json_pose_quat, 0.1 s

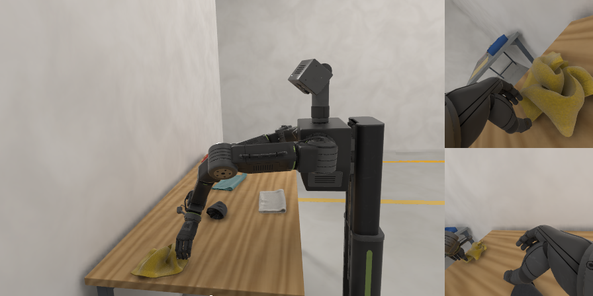R 528 -225 196, -8 85 -53, 100 10 0, 51, tips 13 7 104, 18 71 106, 3 71 105, -11 71 103, -23 70 93. L 553 206 40, 2 9 -100, -20 -98 -9, 36, tips 13 -15 104, 18 -64 105, 3 -64 105, -10 -65 102, -23 -66 92. Base. Camera 182 1235 676, 19 -96 -22, -98 -18 -6
{"right": {"position": [0.528, -0.225, 0.196], "rotation": [0.360, -0.588, -0.647, -0.326], "gripper": 0.051, "thumb": [0.013, 0.007, 0.104], "index": [0.018, 0.071, 0.106], "middle": [0.003, 0.071, 0.105], "ring": [-0.011, 0.071, 0.103], "little": [-0.023, 0.070, 0.093]}, "left": {"position": [0.553, 0.206, 0.040], "rotation": [0.044, -0.994, 0.099, -0.004], "gripper": 0.036, "thumb": [0.013, -0.015, 0.104], "index": [0.018, -0.064, 0.105], "middle": [0.003, -0.064, 0.105], "ring": [-0.010, -0.065, 0.102], "little": [-0.023, -0.066, 0.092]}, "base": [0.000, 0.000, 0.000]}

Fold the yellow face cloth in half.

{"right": {"thumb": [0.012, 0.007, 0.104], "middle": [0.003, 0.072, 0.105], "little": [-0.023, 0.074, 0.092]}, "left": {"position": [0.555, 0.206, 0.025], "rotation": [0.043, -0.994, 0.098, -0.006]}}
